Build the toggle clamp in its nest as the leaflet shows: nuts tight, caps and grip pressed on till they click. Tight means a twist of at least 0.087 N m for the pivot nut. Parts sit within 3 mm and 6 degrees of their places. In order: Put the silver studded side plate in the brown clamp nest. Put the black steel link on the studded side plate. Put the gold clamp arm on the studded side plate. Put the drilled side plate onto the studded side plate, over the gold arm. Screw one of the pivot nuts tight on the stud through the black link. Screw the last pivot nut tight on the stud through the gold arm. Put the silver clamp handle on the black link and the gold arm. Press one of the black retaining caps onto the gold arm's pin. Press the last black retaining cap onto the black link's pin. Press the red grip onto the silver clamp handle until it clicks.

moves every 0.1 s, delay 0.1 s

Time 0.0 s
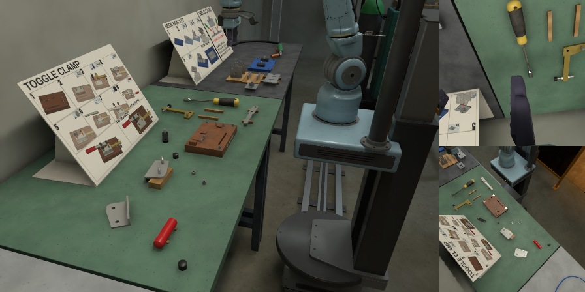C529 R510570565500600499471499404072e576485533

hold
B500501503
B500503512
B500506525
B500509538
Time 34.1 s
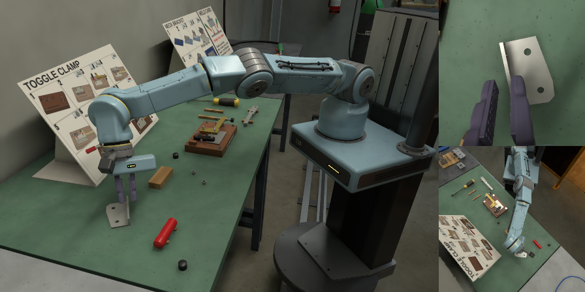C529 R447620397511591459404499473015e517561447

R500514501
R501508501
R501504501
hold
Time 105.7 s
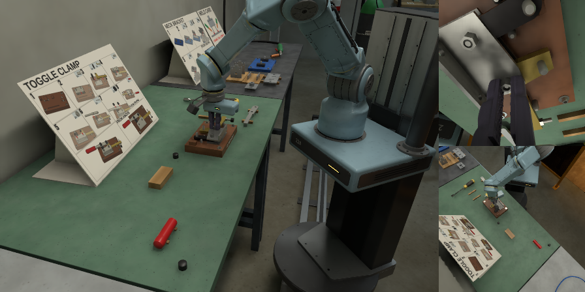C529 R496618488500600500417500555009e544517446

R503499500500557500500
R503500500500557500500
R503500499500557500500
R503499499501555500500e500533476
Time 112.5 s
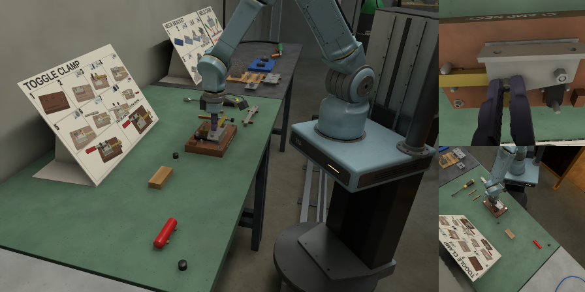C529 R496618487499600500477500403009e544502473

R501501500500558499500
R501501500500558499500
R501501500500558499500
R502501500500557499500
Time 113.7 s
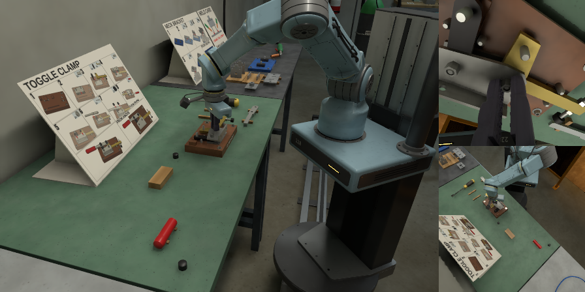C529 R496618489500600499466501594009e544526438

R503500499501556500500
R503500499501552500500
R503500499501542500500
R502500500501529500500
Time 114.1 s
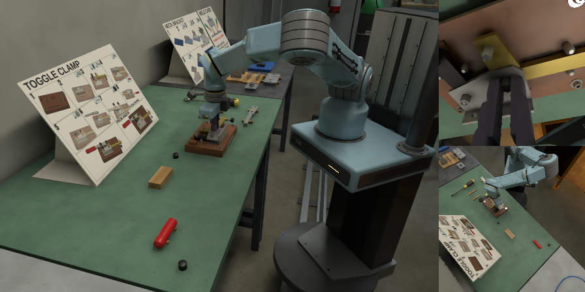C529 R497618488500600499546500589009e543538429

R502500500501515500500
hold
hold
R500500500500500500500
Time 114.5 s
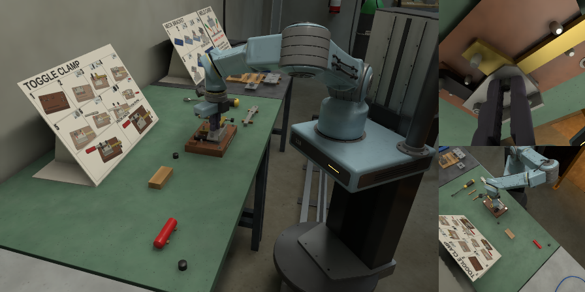C529 R497618488500600500568500573009e543542426

hold
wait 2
R500500500500500500514
R501500500500500500509
hold
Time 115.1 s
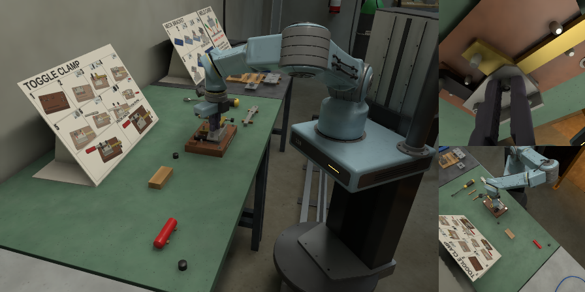C529 R497618488500600499568501573015e543542427

R501501500
R500501500500499500500
R501500502500492499500
R501499504500482499500
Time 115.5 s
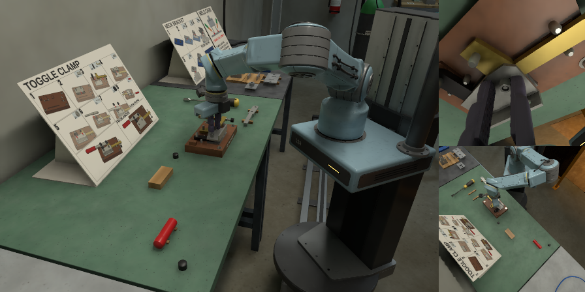C529 R498618488500600500567501574018e543542427

R500499504500467500500
R498499502500454500500
R496500501500447500500
R495500500499444500500
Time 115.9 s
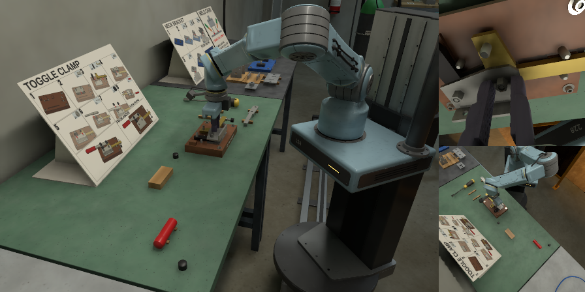C529 R497618489500600500518500598018e543534431

R495500500499444500500
R496499499500444500500
R496499497500443499500
R497500496500443499500
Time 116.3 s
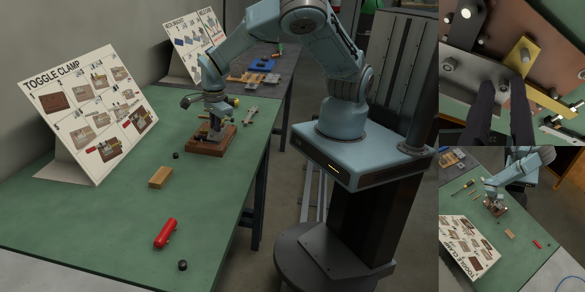C529 R495618489500600500438500579018e543522442

R497500496500443500500
R499500496499444500500e501482524
R499500496499444499500
R500500496500443499500
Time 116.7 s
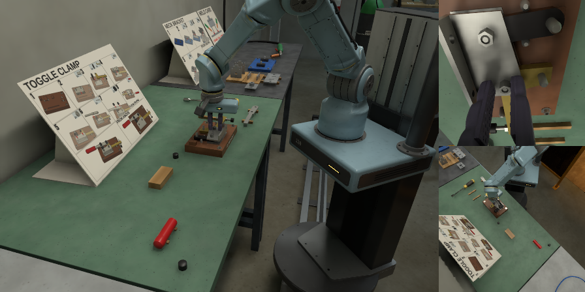C529 R495618487500600500400500505018e544513453

R501499496500443500500
R502500496500444500500
R503500497500444500500
R504500497499443499500
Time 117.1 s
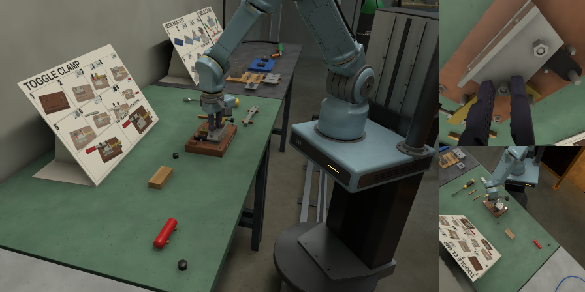C529 R495618486500600500431500428018e544506464

R505499498499444499500
R504499499500444500500
R504499500500444500500
R504500501500444500500e500494520
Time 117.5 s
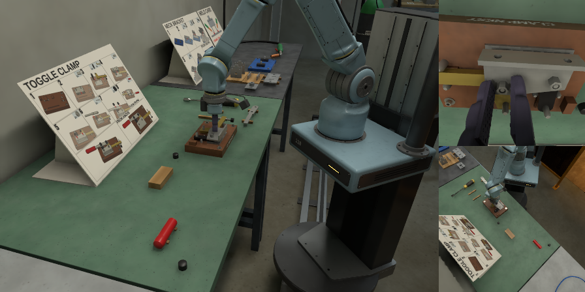C529 R497618485500600500520500402018e544501478

R504500502499444500500e500495520
R505500503499443500500
R503500504500444500500
R502500504500443500500
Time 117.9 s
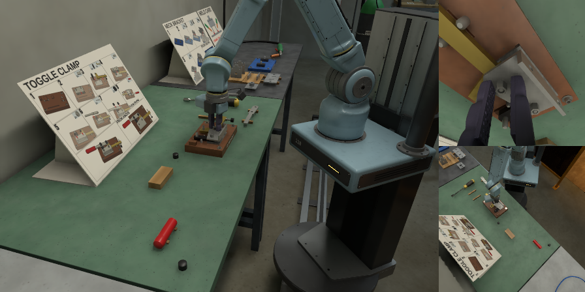C529 R499618486500600500581500442018e544500484

R501500504499443500500
R500500505499445500500
R500500505500446500500
R499500504500447500500
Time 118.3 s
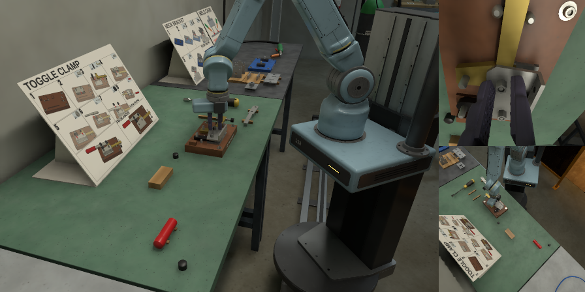C529 R499618488500600500598500522018e543499495

R497500502499457500500
R496501500499470500482
R497501498500483500500
hold
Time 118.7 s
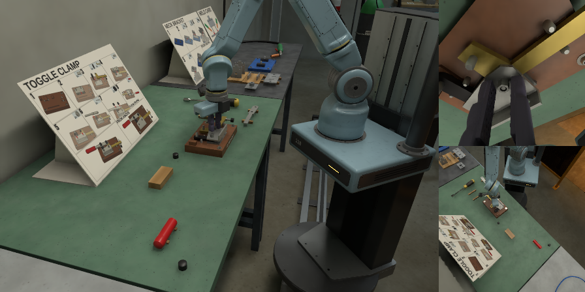C529 R498618489500600500569500572014e541500502

hold
hold
hold
R501500500500510500500
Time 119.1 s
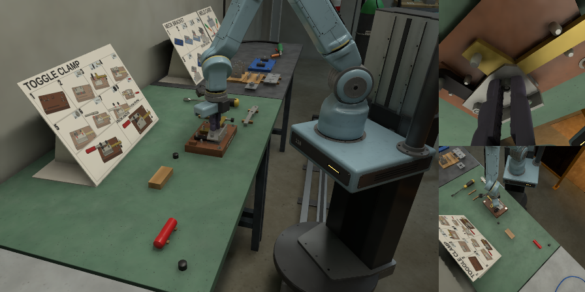C529 R498618488500600500568500573009e541500502

R501500499500523500500e501499489
R501500499500537500500
R501500498500548500500
R501500498500555500500
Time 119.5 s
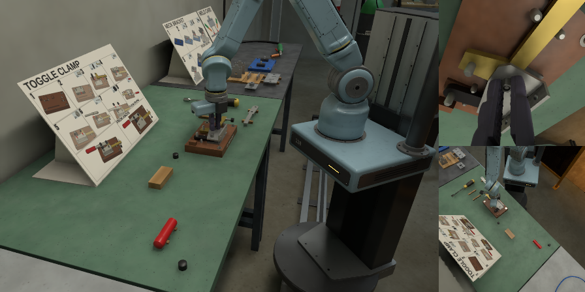C529 R498618488500600500592500540009e542499498

R501500498501558500500
R501500498501559499500
R500501498500560499500e501502474
R500501499500559500500
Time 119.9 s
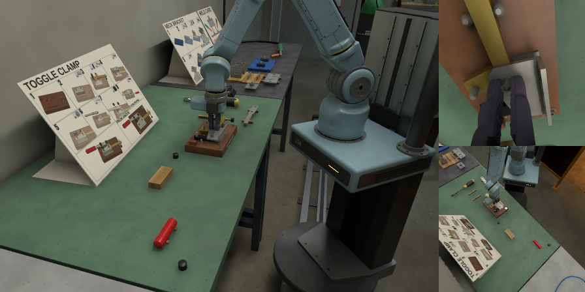C529 R497618487500600500590500456009e542499490

R500501499501558499500
R500501499501559499500
R500501499501559499500
R500501499500559499500
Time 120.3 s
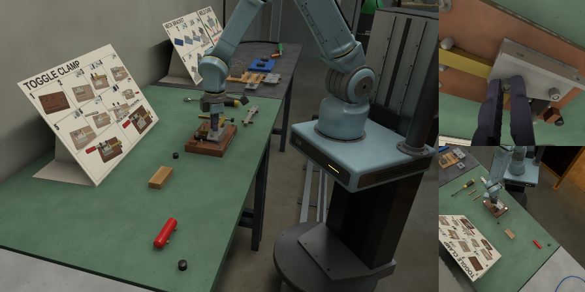C529 R496618486500600500513500401009e543502477

R500501499500559500500
R501501500500559500500
R501501500500559499500
R501501500500560499500e500514469
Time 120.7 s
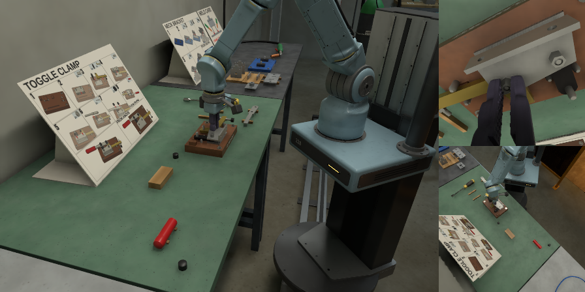C529 R496618487499600500441499419009e544504469

R501501500500559499500
R502501499500559499500
R502501499500559500500
R502501500500560500500
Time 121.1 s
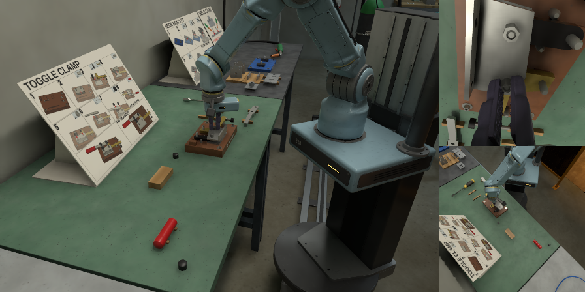C529 R495618488499600500400499506009e544512454

R502501500500559500500
R503501500500559500500e500525470
R503501500500558500500
R503501499500557500500
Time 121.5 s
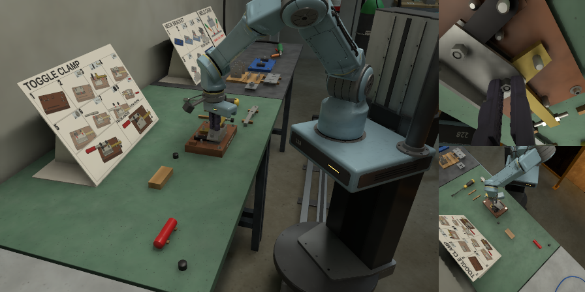C529 R496618488500600500433500574009e544519445

R503501499500554500500
R502501499500543500500
R502501499500531500500
R502501499501526500500
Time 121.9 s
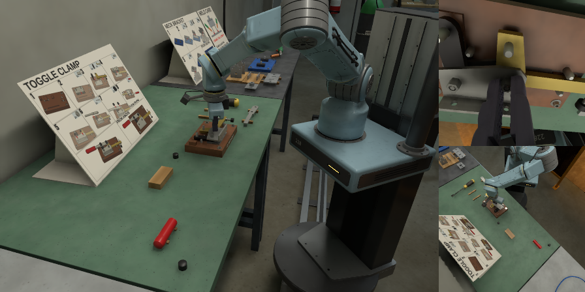C529 R497618489500600500496501600009e543529435

R502501499501526500500
R502501499500524500500
R501501499500522500500
R501501499501520500500
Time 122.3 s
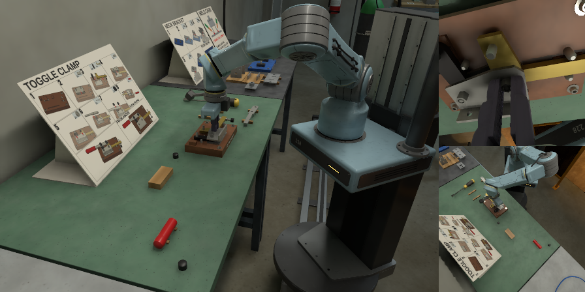C529 R497618488500600499532500595009e543534431

R501501499501519500500
R501501499500518500500
R501501499500517500500
R501501500501515500500
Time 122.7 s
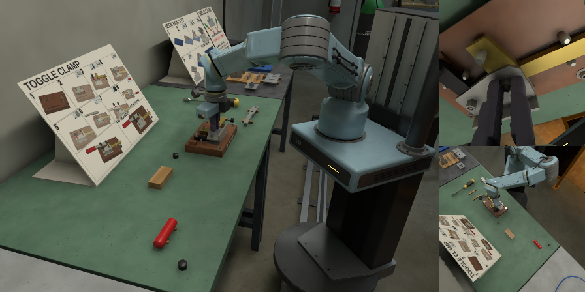C529 R497618488500600499557501582009e543539429

R501501500501512500500
R501501500501507500500
hold
hold
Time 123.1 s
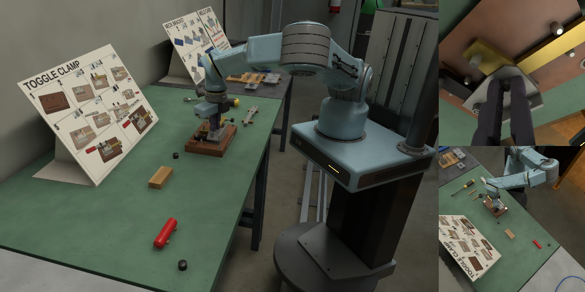C529 R497618488499600500568501573009e543542427

R501501500500505499500
R501501500500509499500
R501501500500507499500
R501501500501503500500
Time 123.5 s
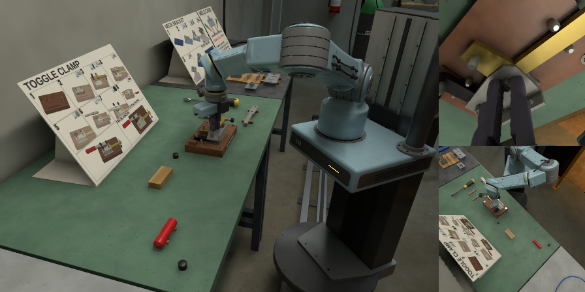C529 R497618488500600499573501568009e543542427

hold
hold
R500500500500500500500
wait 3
R500500500500500500514
R500500500500500500507
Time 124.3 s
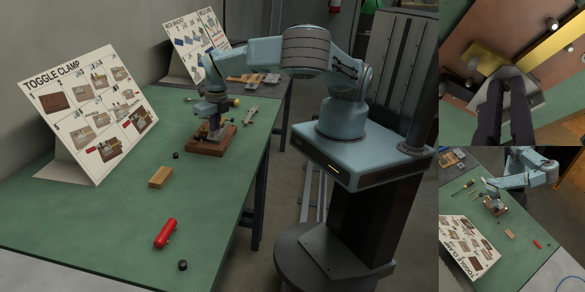C529 R497618488499600499574501567009e543543426

hold
hold
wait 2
R501499500
R502497501500500499500
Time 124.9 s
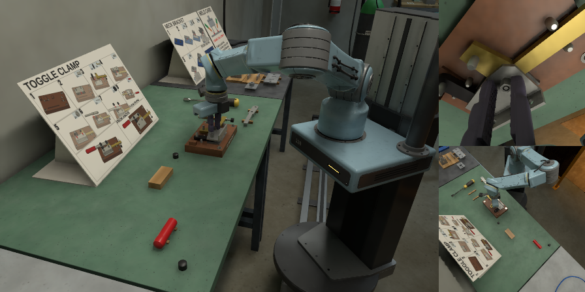C529 R497618488499600500574501567016e543543426

R502491501
R502485502500498500500
R508481512501488501500
R515480523502476501503
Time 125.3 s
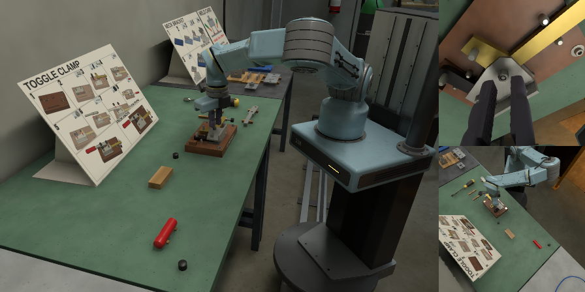C529 R499612490499600500568500573016e545537428

R519487530502466502500
R520495531501459503503
R519498531501457503500
R518499529501456503500
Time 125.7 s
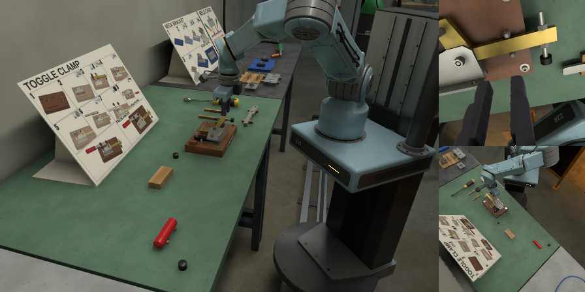C529 R507609502495600501526500597020e546524437

R518500527500456503500
R518500527500456503504
R518499526499457503500
R518499526498456502500
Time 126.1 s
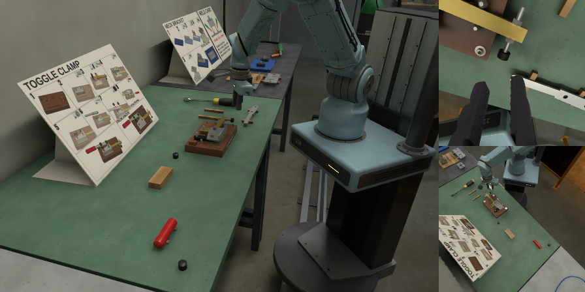C529 R514609514490599497462499592024e547507457

R520501529498456502500
R521503530497458502500
R519506527497465501500
R516510523498472501500
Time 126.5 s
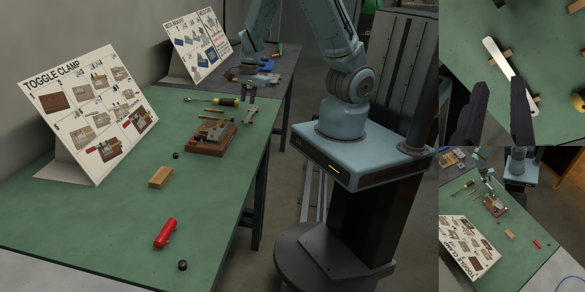C529 R523610526491599487414499552024e548497483

R511512514499481500500
R506511507499490500500
R502507502499496500500
R500502500500499500500
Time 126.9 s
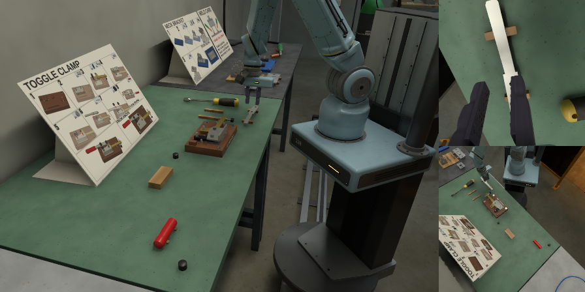C529 R526614532494598484404499529024e544498495

R500500500
hold
hold
R499504500
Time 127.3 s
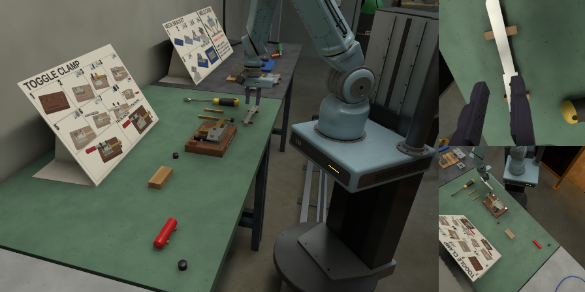C529 R527615532494598484404499529024e544498495

R499509500
R498516500500500499500
R497520499e479516502
R497520499
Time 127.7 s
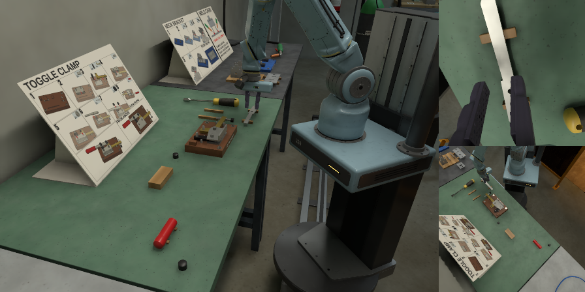C529 R526620532495599484404500529024e540501496

R500516500
R502509500
R501504500
R501501499
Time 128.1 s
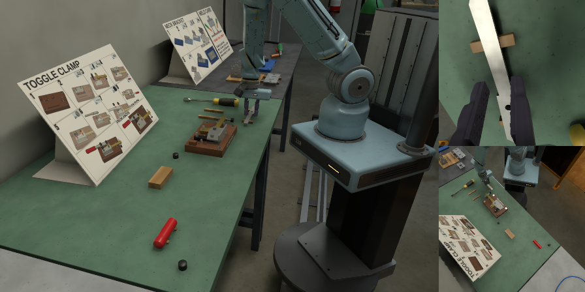C529 R526625532495599484404500529024e534506498

hold
R500500500
R500500500500500500475
hold
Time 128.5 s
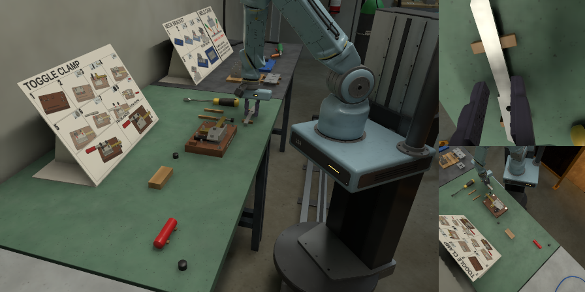C529 R526626531495599484404500529024e533506498

R500500500
hold
hold
hold
